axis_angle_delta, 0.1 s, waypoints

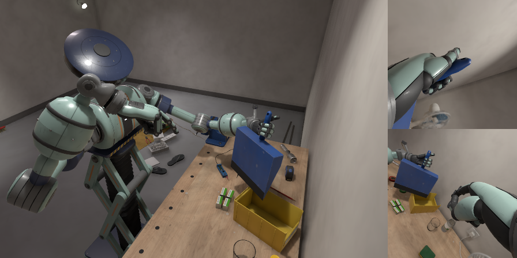R 460 -285 532, 16 10 -98, 85 50 19, 0, tips 33 78 94, 29 110 122, 5 40 64, -10 38 58. L 691 79 437, -24 -86 46, -96 26 -2, 0, tips 66 -96 79, 22 -46 79, 5 -45 74, -12 -44 68. Camera 809 -786 920, -35 78 -51, 91 41 0

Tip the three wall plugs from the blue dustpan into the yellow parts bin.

right position: 0.0 0.0 0.0; rotation: -0.57 0.21 0.79 0.8; thumb: 0.0 0.1 0.0; index: 0.0 -0.1 0.0; middle: 0.0 0.0 0.0; ring: 0.0 0.0 0.0
left position: 0.1 0.1 0.1; thumb: -0.1 0.0 0.1; index: 0.0 0.0 -0.4; middle: 0.0 0.0 -0.4; ring: 0.0 0.0 -0.3
